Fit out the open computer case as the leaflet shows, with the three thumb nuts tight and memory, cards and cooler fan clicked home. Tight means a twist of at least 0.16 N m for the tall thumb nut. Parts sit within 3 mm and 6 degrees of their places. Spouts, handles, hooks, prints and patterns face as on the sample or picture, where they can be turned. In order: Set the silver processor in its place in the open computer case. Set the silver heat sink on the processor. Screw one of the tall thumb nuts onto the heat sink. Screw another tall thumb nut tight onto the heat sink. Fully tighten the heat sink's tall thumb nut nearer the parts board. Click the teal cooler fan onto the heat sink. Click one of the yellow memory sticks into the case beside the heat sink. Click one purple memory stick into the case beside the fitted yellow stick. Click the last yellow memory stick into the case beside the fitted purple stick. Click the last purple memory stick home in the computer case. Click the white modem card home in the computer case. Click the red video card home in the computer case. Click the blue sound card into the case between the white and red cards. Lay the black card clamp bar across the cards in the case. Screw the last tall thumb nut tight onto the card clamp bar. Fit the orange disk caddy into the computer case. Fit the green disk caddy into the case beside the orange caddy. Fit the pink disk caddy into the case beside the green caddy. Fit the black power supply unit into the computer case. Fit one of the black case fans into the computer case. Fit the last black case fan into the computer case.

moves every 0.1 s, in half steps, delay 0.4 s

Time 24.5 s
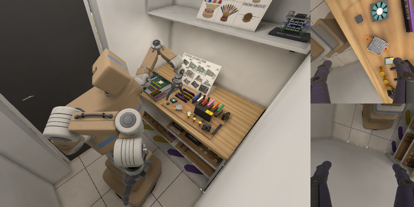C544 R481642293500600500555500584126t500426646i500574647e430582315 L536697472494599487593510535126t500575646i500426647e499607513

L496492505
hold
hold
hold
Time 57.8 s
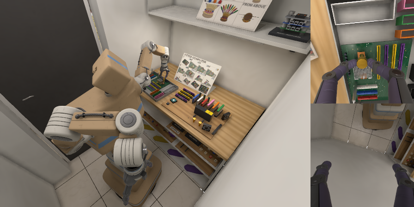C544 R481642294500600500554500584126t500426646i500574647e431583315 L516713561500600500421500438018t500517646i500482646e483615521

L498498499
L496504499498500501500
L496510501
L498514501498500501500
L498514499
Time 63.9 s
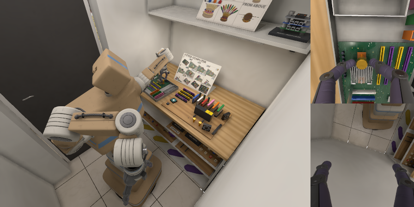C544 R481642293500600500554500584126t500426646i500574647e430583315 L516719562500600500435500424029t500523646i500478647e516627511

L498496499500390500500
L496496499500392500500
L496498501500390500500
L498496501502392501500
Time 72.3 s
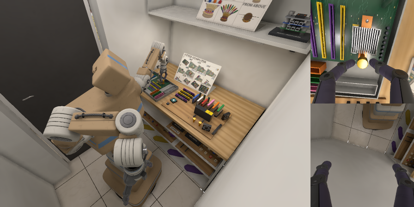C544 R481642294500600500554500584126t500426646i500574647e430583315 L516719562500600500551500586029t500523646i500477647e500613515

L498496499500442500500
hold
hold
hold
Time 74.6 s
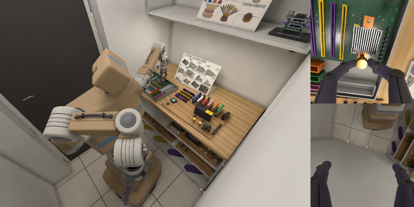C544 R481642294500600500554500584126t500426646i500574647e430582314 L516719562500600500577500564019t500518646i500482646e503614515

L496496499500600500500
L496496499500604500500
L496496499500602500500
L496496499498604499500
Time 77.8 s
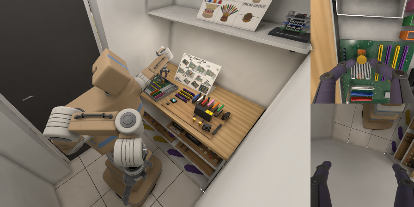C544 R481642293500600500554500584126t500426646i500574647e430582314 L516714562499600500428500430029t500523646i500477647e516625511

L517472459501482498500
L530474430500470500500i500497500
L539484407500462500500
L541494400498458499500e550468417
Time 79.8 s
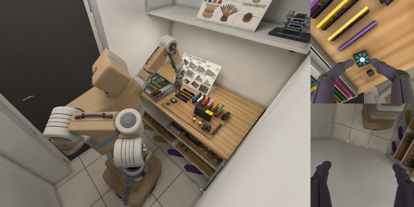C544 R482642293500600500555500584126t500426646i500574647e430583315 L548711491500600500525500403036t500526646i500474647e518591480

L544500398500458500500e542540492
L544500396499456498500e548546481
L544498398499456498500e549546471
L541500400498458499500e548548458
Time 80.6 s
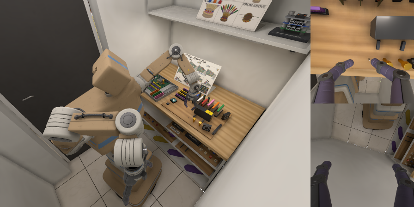C544 R481642293500600500554500584126t500426646i500574647e430582315 L567712448499600501579501439036t500526646i500474647e533606475

L502508486
hold
hold
hold
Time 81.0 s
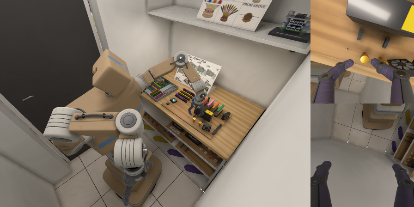C544 R482642293500600500554500584126t500426646i500574647e430582315 L573717434499600501590501456036t500526646i500474647e539613465

hold
L498508499501500498500
L499520498
L499524498
L496522499
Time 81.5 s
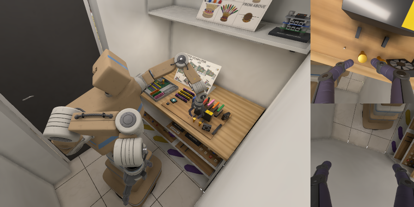C544 R481642293500600500554500584126t500426646i500574647e430582315 L573717434499600500590501456036t500526646i500474647e539614465

L496512501
hold
hold
hold
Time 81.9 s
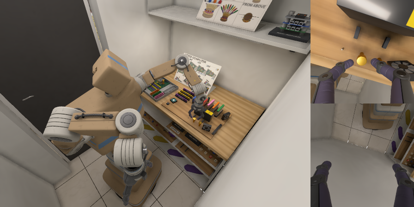C544 R481642293500600500554500584126t500426646i500574647e430583315 L573722433500600501590500456036t500526646i500474647e540617464

hold
hold
hold
L496496499
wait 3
Lt500495500i500505500
hold
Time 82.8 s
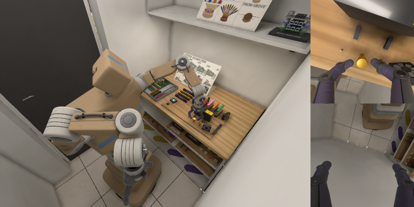C544 R481642293500600500554500584126t500426646i500574647e430582315 L573723433500600500590500456036t500526646i500474647e541617464

Lt500495500i500505500
Lt500495500i500505500
Lt500495500i500505500
Lt500495500i500505500
Lt500499500i500503499
Lt500496498i500508497
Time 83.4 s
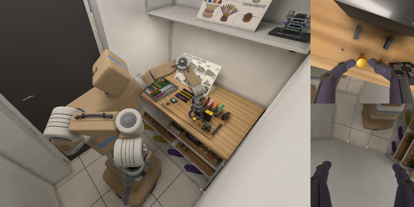C544 R481642293500600500554500584126t500426646i500574647e430582315 L573723433500600500590500456025t500521646i500479647e541617464

Lt500492496i500514494
Lt500490496i500515494
L498488499
L498472499
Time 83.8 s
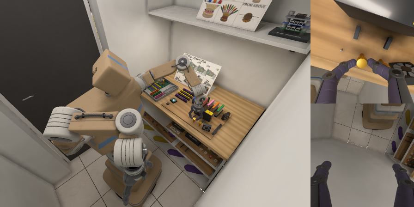C544 R481642293500600500554500584126t500426646i500574647e430582315 L573723433500600500590500456021t500518646i500481647e541617464

L490456514500488500500
L477448541500466500500
L464454569500444500500
L455468586500428500500
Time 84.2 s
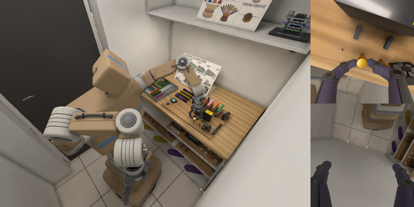C544 R481642293500600500554500584126t500426646i500574647e430582315 L573721433500600500590500456018t500518646i500482646e540615464

L452480596502420501500
L451486600502416501500
L451488600502416501500
L452488596501418502500e446536588
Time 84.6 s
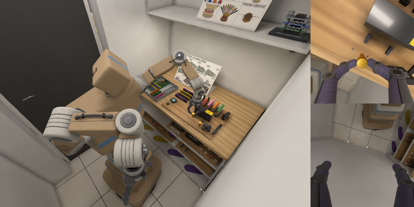C544 R481642293500600500554500584126t500426646i500574647e430582315 L568712444501600500599499486018t500518646i500482646e533611481

L452488594501420502500e440510565
L450488594502420501500e432476546
L449488597504420501500e426462536
L449488599504418501500e426466530
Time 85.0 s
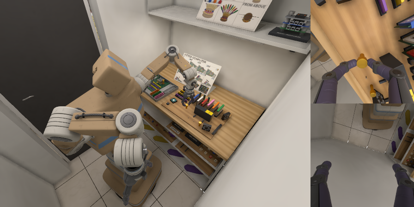C544 R481642294500600500554500584126t500426646i500574647e430583315 L558710465501600500589500546018t500518646i500482646e521619504

L449488599502416501500
L449488599499416502500
L449488599499416502500
L448488601502416501500e436494516
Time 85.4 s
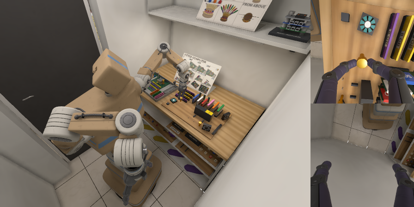C544 R481642293500600500555500584126t500426646i500574647e430582315 L548708486500600500546500589018t500518646i500482646e505612513

L449488599502416501500e441500513
L449488599502418501500e449500509
L451486600502418501500
L452486596502418501500
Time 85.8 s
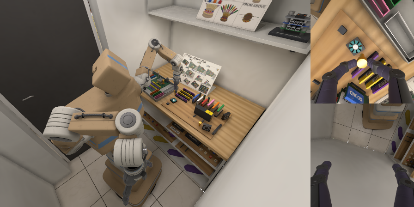C544 R481642294500600500554500584126t500426646i500574647e430582315 L538706507500600499484501599018t500518646i500482646e488609517

L450488595502418501500
L450488595502418501500
L451488598502418501500
L449488597502418501500
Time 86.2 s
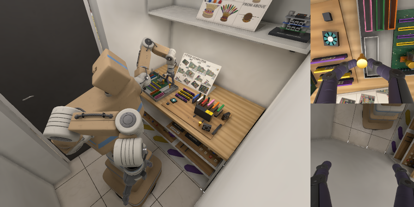C544 R481642294500600500554500584126t500426646i500574647e430583315 L527704530500600499428500570018t500518646i500482646e478609519

L449494597500416500500
L452508596500418500500
L455522593502422501500
L457536585502430501500
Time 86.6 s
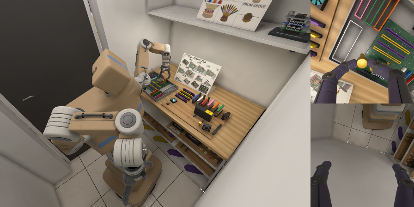C544 R481642294500600500554500584126t500426646i500574647e431583315 L517702551500600499401500514018t500518646i500482646e475612521

L465544567504444501500
L479540540504466501500
L491528516502486501500
L496512505
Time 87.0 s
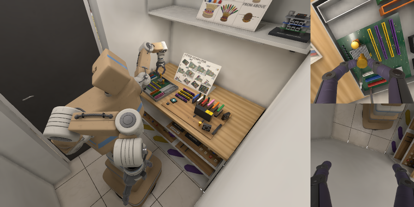C544 R481642294500600500554500584126t500426646i500574647e431583315 L507705571500600498410500456018t500518646i500482646e482623524

hold
L499498498
L499498498502500501500
hold
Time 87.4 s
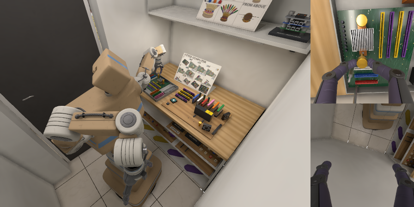C544 R481642294500600500554500584126t500426646i500574647e431583315 L503713579500600499423500436018t500518646i500482646e487631526

hold
L493504496
L492508493
L493504496
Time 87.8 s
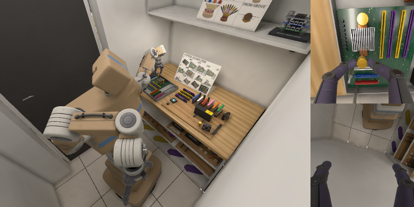C544 R481642294500600500554500584126t500426646i500574647e431583315 L503713579500600500423500437018t500518646i500482646e487631526

hold
hold
hold
L497498497
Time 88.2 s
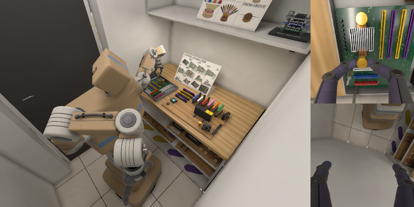C544 R481642294500600500554500584126t500426646i500574647e431583315 L502715579500600500423500437018t500518646i500482646e485631526

L497500497498500499500
L497506497
L497512497
L496510499
L496506499
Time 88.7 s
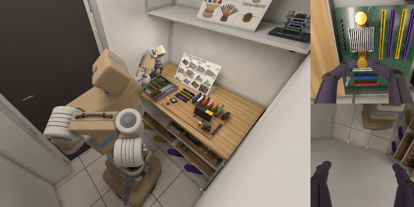C544 R481642294500600500554500584126t500426646i500574647e431583315 L502715578500600500423500437018t500518646i500482646e485632526

L499504498
L499502498
hold
hold
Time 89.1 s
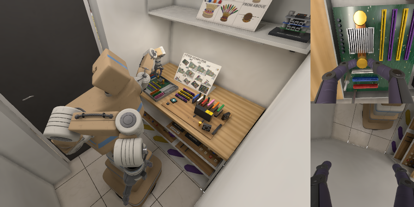C544 R481642294500600500554500584126t500426646i500574647e431583315 L502718578500600499423499437018t500518646i500482646e485633526

L497498497506544502500
L497498495513588504500
L497498495515602507500
L497498495512604508500e481458492
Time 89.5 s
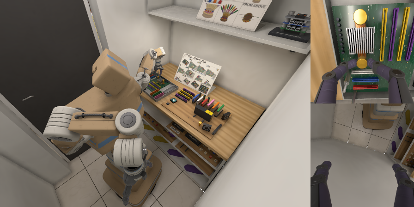C544 R481642294500600500554500584126t500426646i500574647e431583315 L502718579500600499423499437018t500517646i500482646e485634526

L497498495508604509500
L499498498501604509500
L497498497498606512500
L497498497498604512500t500489496i500512496
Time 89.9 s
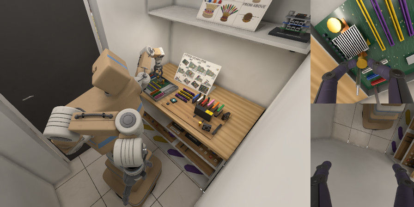C544 R481642294500600500554500584126t500426646i500574647e431583315 L502719578498599510400498502018t500517645i500482646e479625525

L497498497498604512500
L497498497499602510500
L497498497501606511500
L497498497500604513500
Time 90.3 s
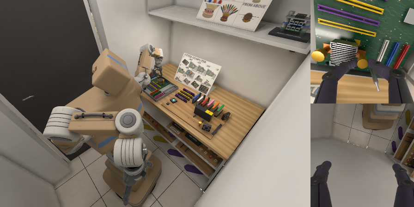C544 R481642294500600500554500584126t500426646i500574647e431583314 L502719578498599511432491573018t500518646i500483646e481620524

L497498497498604512500
L499498498498606512500
L499498498499606510500
L497498497499604510500
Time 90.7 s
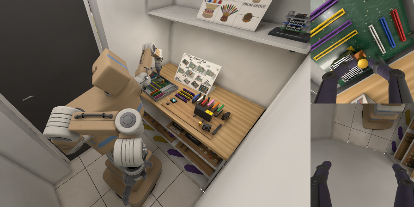C544 R481642294500600500554500584126t500426646i500574647e430583314 L502719578499599512502488599018t500519646i500484645e486617522

L497498497498604512500
L499498498500604513500
L497498497499606510500
L497498495498606512500
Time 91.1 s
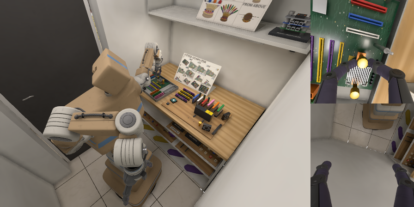C544 R481642294500600500554500584126t500426646i500574647e430583314 L502719578499599511573493568018t500519646i500484646e490616521

L497500497498604512500
L497500497498606512500
L497498497498606512500
L495498496498606512500
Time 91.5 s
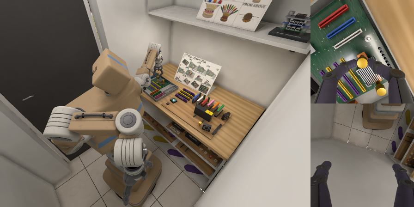C544 R481642294500600500554500584126t500426646i500574647e430583314 L502719578499599512600501498018t500518646i500483646e496617519

L494500498498604512500
L496498499498602512500t500492497i500515495
L496498499498606512500e511516499
L496500499499604510500
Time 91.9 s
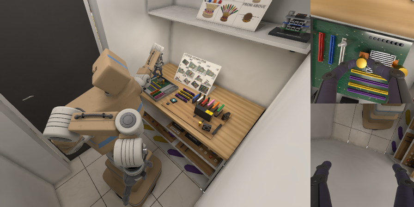C544 R481642293500600500554500584126t500426646i500574647e430583314 L502719578499599511568509427018t500516645i500481647e500620519

L496498499499602510500
L498498499499594510500
L498498499500562506500
hold
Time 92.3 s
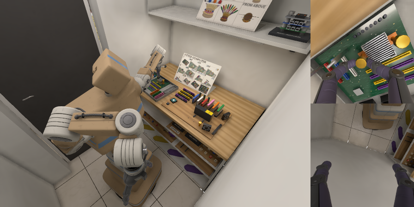C544 R481642293500600500554500584126t500426646i500574647e430583315 L502719578499599511496511401018t500516645i500481647e503624519

L498498499500504500500
Li500516494
hold
Lt500494498i500513496
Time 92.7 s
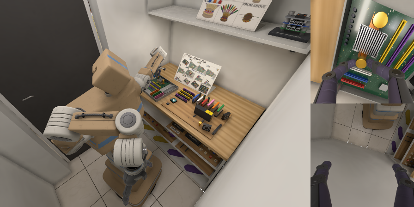C544 R481642294500600500554500584126t500426646i500574647e431583315 L502719578499599511452509413018t500516645i500481647e505627519

Lt500498499i500504499
Lt500501500i500499500
Lt500503500i500497500
Lt500504500i500496500
hold
Lt500502500
Lt500502501
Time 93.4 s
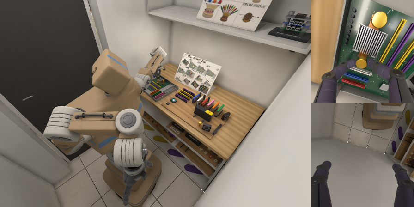C544 R481642294500600500554500584126t500426646i500574647e431583315 L502719578499599511452509413022t500518645i500479647e504627519

Lt500502501i500500499
L498486499t500502501
L498476499501492498500
L497480497502456494500t500501500
L497492497500416492500
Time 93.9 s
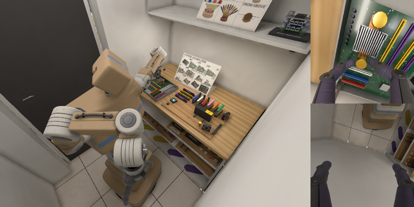C544 R481642294500600500554500584126t500426646i500574647e431583315 L502719578499599511452509413029t500522646i500476647e505627519

L498496499499400489500
L498498499502394488500
L496498499502394488500
L496496499502396488500
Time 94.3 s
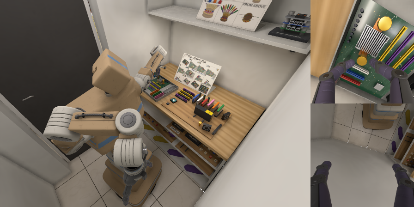C544 R481642293500600500554500584126t500426646i500574647e431583315 L502716578499599511482511402030t500523646i500477646e504623518

L496496499502394488500
L498496499502394488500
L498496499502396488500
L498496499502398488500
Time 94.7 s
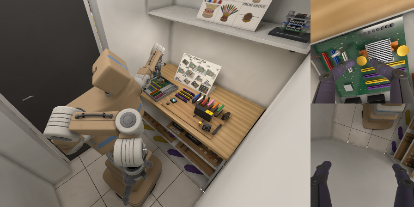C544 R481642294500600500554500584126t500426646i500574647e431583315 L502716578499599511558509419030t500523646i500477646e500619518

L498498499502394488500
L498498499502394488500
L498498499500394487500
L498496499500394487500
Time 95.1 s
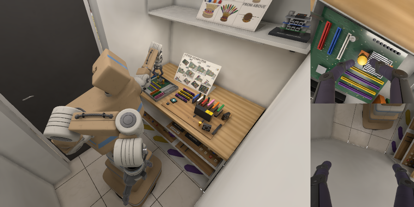C544 R481642294500600500554500584126t500426646i500574647e431583315 L502716578500599511599502485030t500523646i500477646e495616519

L498496499501396490500
L496496499501394490500
L498498499502394488500
L498496499502394488500
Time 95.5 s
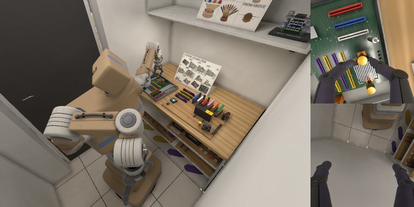C544 R481642294500600500554500584126t500426646i500574647e431583315 L502716578500599511580493560030t500523646i500477646e490615520

L498496499502392488500
L498498499500394487500
L498498501500394487500
L498496501501396490500
